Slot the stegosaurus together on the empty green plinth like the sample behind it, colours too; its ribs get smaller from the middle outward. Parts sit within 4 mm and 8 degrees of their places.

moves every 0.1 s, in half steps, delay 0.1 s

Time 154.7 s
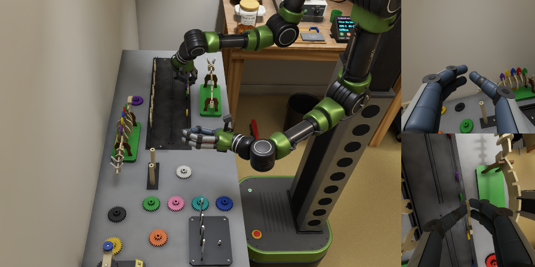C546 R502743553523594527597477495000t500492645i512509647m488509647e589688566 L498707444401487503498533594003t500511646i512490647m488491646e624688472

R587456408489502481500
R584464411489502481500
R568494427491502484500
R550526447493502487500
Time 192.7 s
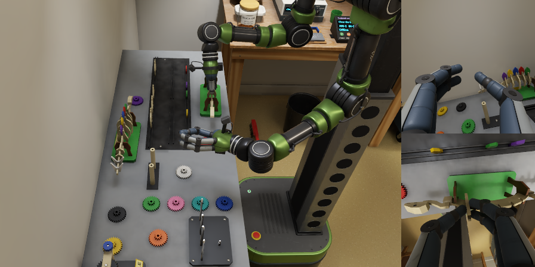C546 R523743544510599512497489599005t500488645i512511646m488510646e602690570 L497707442401488502498534594022t500520645i512481647m488481647e623688470

R503462500
R502446503m500502500
R503450515496504498500t500499500i500501500
R503466525493508497500
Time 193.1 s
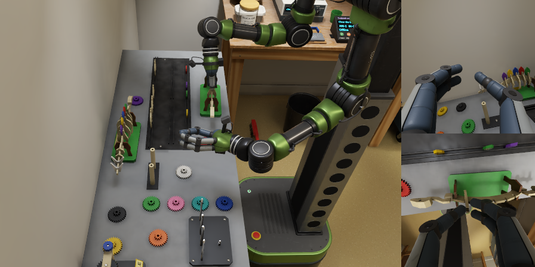C546 R523737545510599511497489599007t500487645i512512646m488512646e601690570 L497707442401488502498534594022t500520645i512481647m488481647e623688470

R503484525t500499500
hold
hold
hold
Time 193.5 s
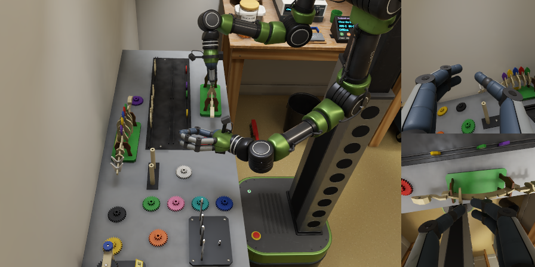C546 R523735548512599508500492600008t500487645i512513646m488513646e602690570 L497707442401488502498534594022t500520645i512481647m488481647e623688470

hold
R503502498500502500500
R505506497
R505508497
R504508499
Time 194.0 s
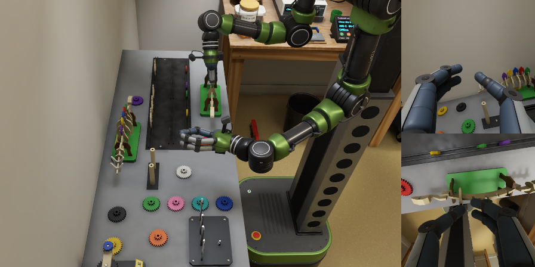C546 R524736547512599508501492600009t500487645i512513646m488513646e602690570 L497707442401488502498534594022t500520645i512481647m488481647e623688470

R503508500
R503508500
R503510500
R506510501t500499501
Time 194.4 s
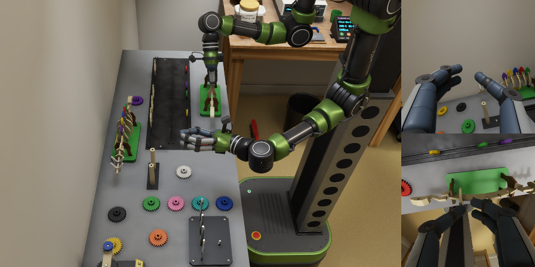C546 R524737547512599508501492600008t500487645i512513646m488513646e602690570 L497707442401488502498534594022t500520645i512481647m488481647e623688470

R506512501
R504512502t500498501
Rt500498501
hold
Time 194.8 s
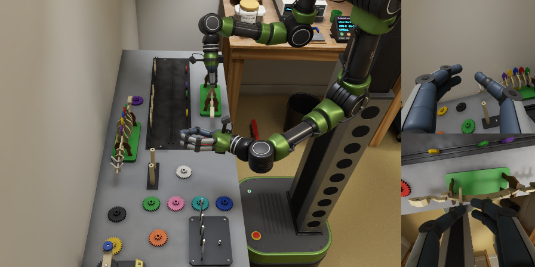C546 R524738547512599508501492600007t500488645i512513646m488513646e603690570 L497707442401488502498534594022t500520645i512481647m488481647e623688470

hold
R503502500t500496502
R501498502
R501492502
R501488502t500496502
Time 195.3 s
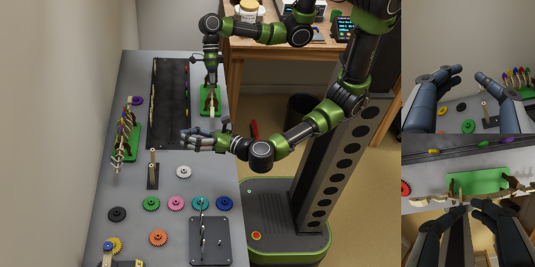C546 R524738547512599508501492600009t500486646i512513646m488513646e603690570 L497707442401488502498534594022t500520645i512481647m488481647e623688470

R503480500
R503476500t500500499
R503480500t500502499
R503488500
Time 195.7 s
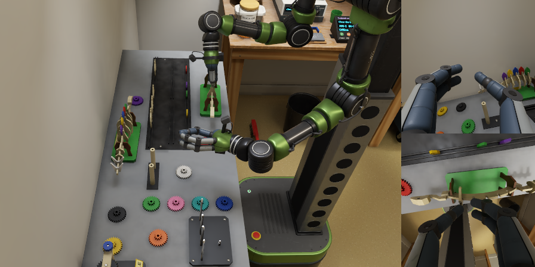C546 R524735547512599508501492600011t500484646i512513646m488513646e603690570 L497707442401488502498534594022t500520645i512481647m488481647e623688470

hold
hold
hold
R483490504500512500500t500492499i500509500m500509500
R464482508499526498500t500489500i500511500m500511500
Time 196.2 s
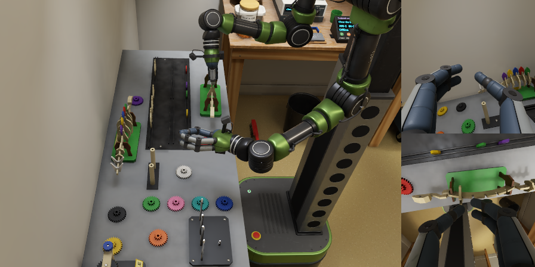C546 R524734547512599508501492600010t500485646i512513646m488513646e602690570 L497707442401488502498534594022t500520645i512481647m488481647e623688470

R433490516500544497500m500510500
R409508523499560496500t500495500
R390522529499572496500
R383530529498578497500
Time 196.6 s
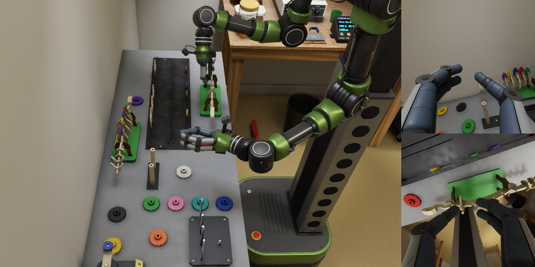C546 R513734550516599504527492596030t500475646i512523646m488523647e592689570 L497707442401488502498534594022t500520645i512481647m488481647e623688470

R382530530499580498500
R382530530499580498500
R380530532499580498500
R380532532497580500500
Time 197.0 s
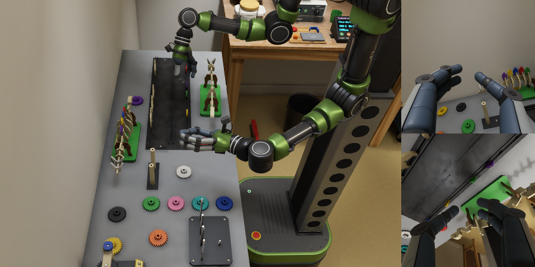C546 R493739554519598495566491575031t500475645i512523646m488524647e578686570 L497707442401488502498534594022t500520645i512481647m488481647e623688470

R383530529497578500500
R388530529496576501500
R400528525496568501500
R415528522497558502500
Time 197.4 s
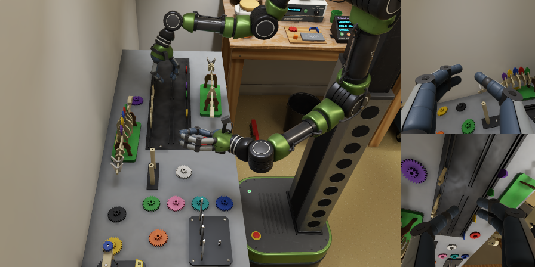C546 R473744559516598485592491539031t500475645i512524646m488524647e565681572 L497707442401488502498534594022t500520645i512481647m488481647e623688470

R440532516498542501500
R463534510501528502500
R483526504
R496512501501506502500
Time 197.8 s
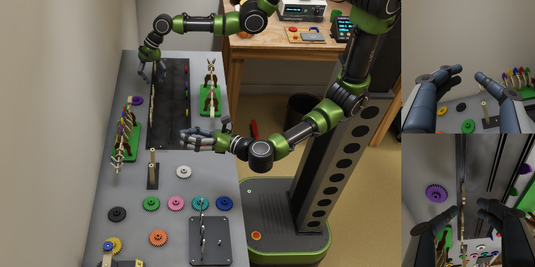C546 R462750562512597481598491516031t500475645i512524646m488524647e558677572 L497707442401488502498534594022t500520645i512481647m488481647e623688470

R500504500
hold
hold
hold
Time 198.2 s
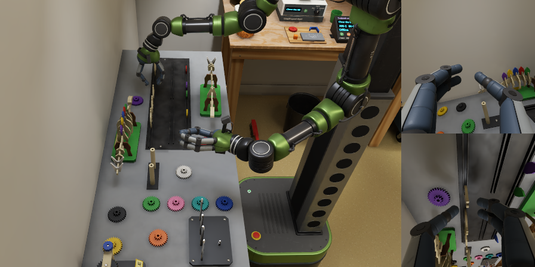C546 R462751562511597481599491515031t500475645i512524646m488524647e558677572 L497707442401488502498534594022t500520645i512481647m488481647e623688470

R502508499t500505500i500495500m500495500
R502520499
R503532498t500505500m500495500
R502536499t500505500i500495500m500495500
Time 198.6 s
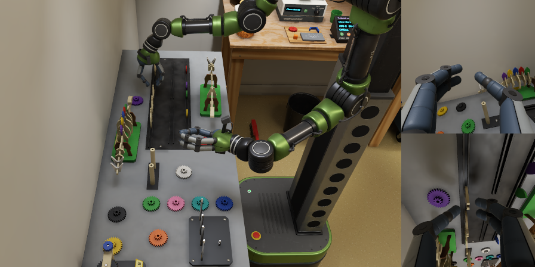C546 R462754561512597481599491515022t500479645i512519646m488519647e557677572 L497707442401488502498534594022t500520645i512481647m488481647e623688470

R503534500t500505500i500496500m500495500
R503528500t500505500i500495500m500495500
Rt500505500i500495500m500495500
R503508500t500505500i500495500m500495500
